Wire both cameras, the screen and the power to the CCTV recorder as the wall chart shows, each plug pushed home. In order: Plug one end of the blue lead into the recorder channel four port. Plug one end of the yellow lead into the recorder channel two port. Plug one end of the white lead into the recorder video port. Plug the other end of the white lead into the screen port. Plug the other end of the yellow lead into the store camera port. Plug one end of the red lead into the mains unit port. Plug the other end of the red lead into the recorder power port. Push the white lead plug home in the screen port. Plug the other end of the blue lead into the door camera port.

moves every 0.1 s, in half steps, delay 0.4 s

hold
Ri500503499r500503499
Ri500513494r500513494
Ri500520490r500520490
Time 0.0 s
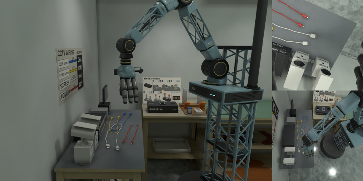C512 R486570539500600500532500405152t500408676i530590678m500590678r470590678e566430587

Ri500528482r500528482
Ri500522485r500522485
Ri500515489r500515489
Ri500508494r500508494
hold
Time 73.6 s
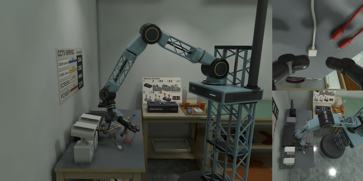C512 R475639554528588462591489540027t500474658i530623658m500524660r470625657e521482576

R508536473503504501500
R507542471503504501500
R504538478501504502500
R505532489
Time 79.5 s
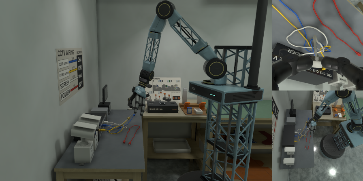C512 R494614629459589479551503414013t500480658i530594676m500516661r470594676e549442620

R480512580504524499500
R471520574504518499500
R464528571503512501500
R462530568t500512493m500482490
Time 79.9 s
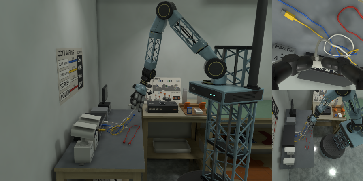C512 R494613650454589492528506404013t500480658i530594676m500516661r470594676e551442625

R462530568501502502500t500513492m500480489
R463530569501502502500e481540547
R462530568501504502500e482540549
R462530568
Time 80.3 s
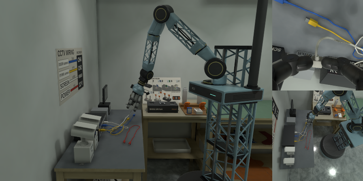C512 R488617666454589500514507401013t500480658i530594676m500516661r470594676e546448630

R462528568502504499500
R463530569
R462528568501504502500
R463530569
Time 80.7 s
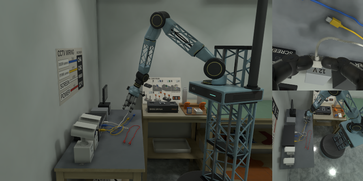C512 R481623678454589501513508401013t500480658i530594676m500516661r470594676e542457641

R463530569501504502500t500514493m500478487
R461528566501506502500
R460526559503510501500t500512494m500479488
R461524549503510501500t500514492m500477486
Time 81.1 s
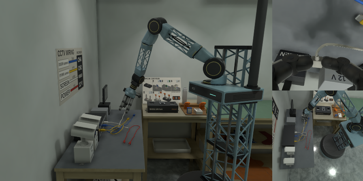C512 R472630694454589502510508401013t500480658i530594676m500516661r470594676e539466650

R464520532503508501500
R468514517
R478506503501502502500
R487502499t500511494i500499501m500482490r500499500
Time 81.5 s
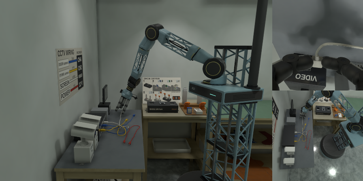C512 R465636707454589504507508401013t500480658i530595676m500517661r470594676e534477655

Rt500507496i500498501m500487493r500498501
R500500500501500502500m500488494r500499500
Ri500499500
Rr500501500
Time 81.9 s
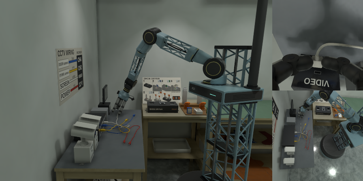C512 R458640712454589506503509400013t500480658i530595676m500516661r470594676e531483655

hold
R497500499
R494500499502502499500
R489498498
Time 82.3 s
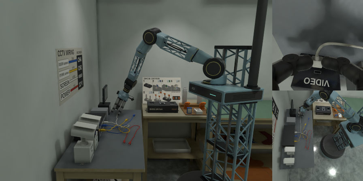C512 R458640712454588507502509400013t500480658i530593677m500516661r470593677e531483656

R481498496503500498500
R477498499
R477498499
R483498500
R486500500
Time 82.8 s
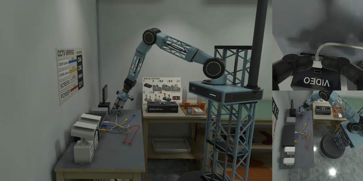C512 R456640712454588508501509400013t500480658i530594676m500516661r470594677e530483655

R487500499
R490500500
R490500500t500508496i500501500m500486493r500501499
Rt500510495m500484491
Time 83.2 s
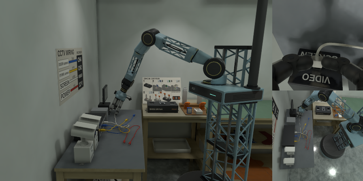C512 R452640712455589508502510401013t500480658i530594676m500516661r470594677e528485652

Rt500511494m500482490
Rt500512493m500480488
Rt500513492m500478487
Rt500514492m500477486
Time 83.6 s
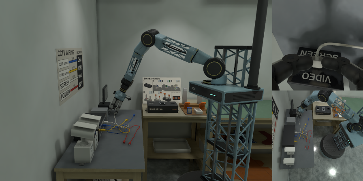C512 R451640712455589509502511401013t500480658i530594676m500517661r470594677e527486651

Rt500516491m500475484
Rm500474484
R492500498500498500500
R486500497500496500500
R483500497501494502500
R481500494501494502500
R478500493500494500500e499506503
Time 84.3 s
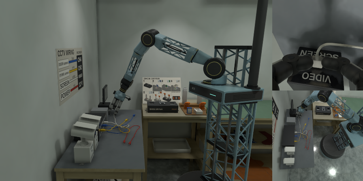C512 R451640712455589509502511401013t500480658i530595676m500517661r470595676e527486651

R475500493500492500500e496510501
R477500491
R475502493498494501500
R474502491
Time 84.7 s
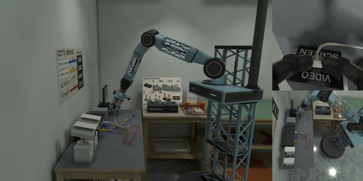C512 R449640712454589508505511401013t500480658i530595676m500517661r470595676e527487651

R479504495500496500500
R484502494
hold
hold
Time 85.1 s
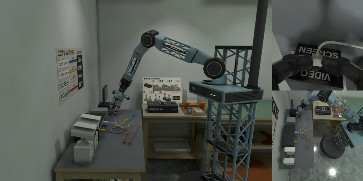C512 R448639712454589506509511401013t500480658i530595676m500517661r470595676e527487652

R500500500500500500500
hold
R497502499
hold
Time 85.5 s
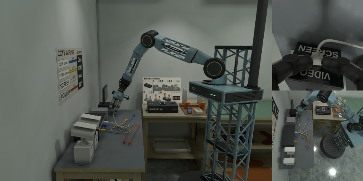C512 R447639712455589505509511401013t500480658i530595676m500516661r470595676e526488651

R500500500500500500500
hold
hold
hold
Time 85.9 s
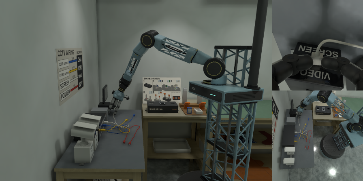C512 R447639712455589506509511401013t500480659i530595676m500516661r470595676e526488651

R494502499501498502500t500517490
R491504497501496502500t500513492i500505497m500479487r500505498
R493502497t500504496i500517491m500493494r500516492
R500500500500500500500t500495499i500524485m500505499r500522487
R507498500t500493499i500521486m500508499r500517489
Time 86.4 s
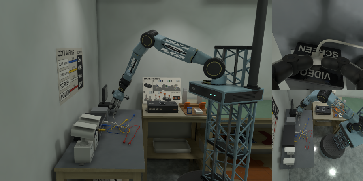C512 R447639712455589506509511401013t500480659i530595676m500516661r470595676e526488651

R516494499500502500500t500492500i500519485m500509500r500517488
R529484490498504501500t500496500i500514488m500507500r500518487
R537478479498508501500t500502500i500506495m500500501r500519486
R542480466497516499500m500496500r500513489
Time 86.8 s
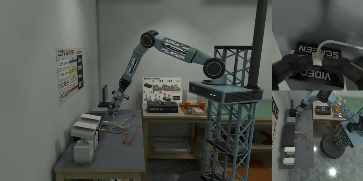C512 R447639712455589506509511401016t500479657i530612667m500518659r470604672e526488651

R542488452496526501500i500498502r500505496e525450495
R540494441496530501500i500498502m500497500e524454493
R542498444494532499500r500499501e502466460
R536502443494534499500e481480426
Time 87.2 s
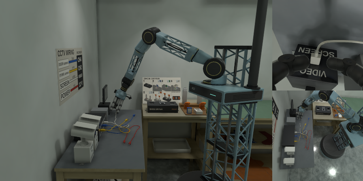C512 R452637710454589507505511401029t500474657i530627654m500526660r470620660e529482652

R531504442497534499500e474486413
R533504446497534499500e474490409
R536504446496540501500e472496396
R535508442496548501500e473502390
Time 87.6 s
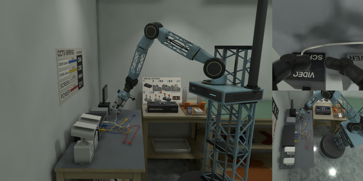C512 R462635699456589514482507402021t500477658i530625657m500521660r470625657e532473647

R536510436497554502500e475506383
R539508434495560503500e479510378
R538510432495564503500e485514377
R531510435498566504500e491516385
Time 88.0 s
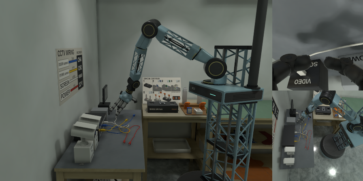C512 R469635687460589523455503411021t500477658i530625657m500521660r470625657e527471628

R522508441498566504500e493520395
R510506447499566506500
R499504452499566506500
R493506454499566506500
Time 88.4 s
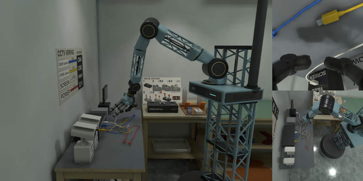C512 R477637674471589535422498438021t500477658i530625657m500521660r470625657e523472605

R494504460500564507500
R494504463501556504500
R494502470501544504500
R496502483501526502500
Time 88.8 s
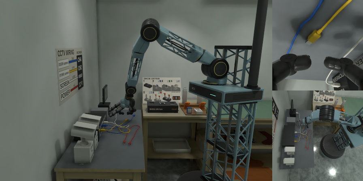C512 R479638664485589544402493481021t500477658i530625657m500521660r470625657e522476585

R501502494500512500500
R499500498
hold
hold
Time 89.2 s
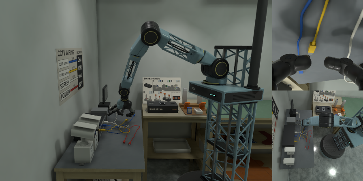C512 R478639657498588547402489516021t500477658i530625657m500521660r470625657e522482574

hold
R501502502
R501510504
R504524509502502499500
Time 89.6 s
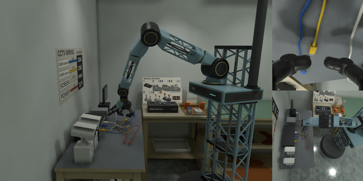C512 R478639657500588547403489521021t500477658i530625657m500521660r470625657e521483572

R505538514502504496500
R505542514502504496500
R502536511
R505528507500502500500
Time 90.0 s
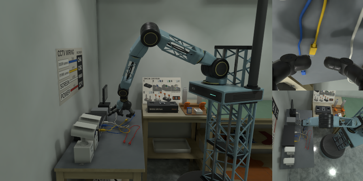C512 R478640657500588547403489521021t500477658i530625657m500521660r470625657e521484573

R502522503
R499516503
R498508501
Rt500500501
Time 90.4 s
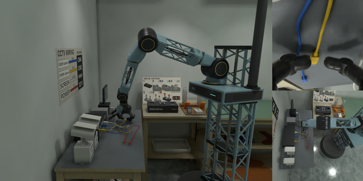C512 R479648660503588548403491523021t500477658i530625657m500521660r470625657e518492573

hold
Rt500502501m500496500
Rt500504501m500495500
Rm500495500
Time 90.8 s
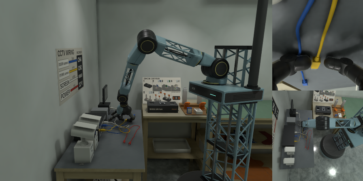C512 R480651660504588548403491524021t500477657i530625657m500521660r470625657e516494574

Rt500504501m500495500
Rt500503501m500495500
Rt500500501m500499500
Rt500503498i500497502m500492496r500497503
Rt500509495i500493506m500484491r500493506
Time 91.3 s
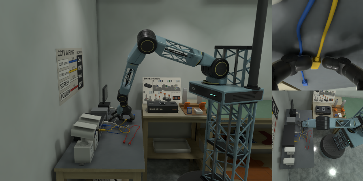C512 R480651660504588548403491524015t500479657i530625657m500517660r470625657e516494574

Rt500513493i500493506m500479487r500493506
Ri500492506r500492506
Ri500492506r500492506
R500504500i500492506m500481489r500492506
R500502500i500492506r500492505
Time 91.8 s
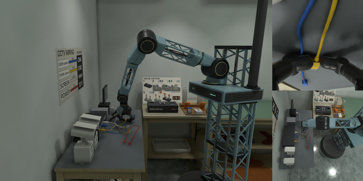C512 R480651660504588548403491524010t500480657i530622659m500513659r470622659e516494574

R500500500t500513494r500492505
R502492499i500492506m500480488r500492505
R501482497i500492506r500492505
R501474497t500513493i500492505r500492504
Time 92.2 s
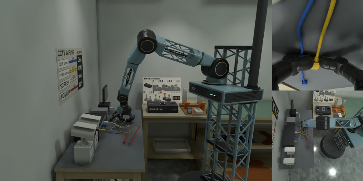C512 R479651660503588548403490524009t500481657i530618662m500513659r470613666e516494574

R501472497t500512494i500492505m500482490
R499476498t500508496i500492505m500487493r500495502
R499484498t500506497i500492505m500490495r500495502
R500492500i500492504
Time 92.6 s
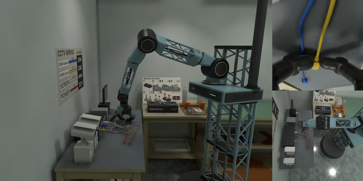C512 R479649660503588548403490524009t500481657i530612667m500513660r470604672e517492574

Ri500495502
Ri500497501r500499500
Ri500496501
hold
